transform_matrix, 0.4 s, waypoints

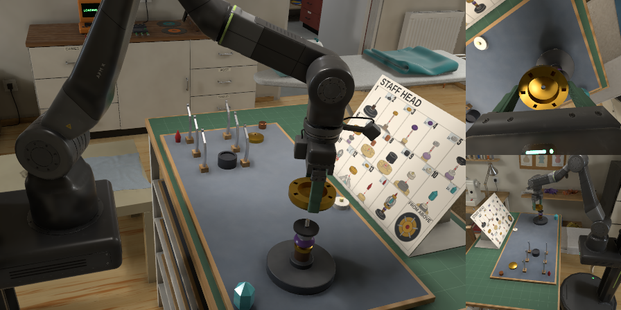R 536 -264 1044, 0 0 -100, -39 -92 0, 91. Base. Camera 146 -908 1539, 28 82 -50, 95 -30 4
matrix: 0.920 -0.392 0.001 0.536 -0.392 -0.920 0.002 -0.264 0.000 -0.002 -1.000 1.044; gripper: 0.091
base: 0.000 0.000 0.000

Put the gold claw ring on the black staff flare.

matrix: 0.897 -0.442 -0.004 0.515 -0.442 -0.897 -0.002 -0.300 -0.003 0.004 -1.000 1.030; gripper: 0.081
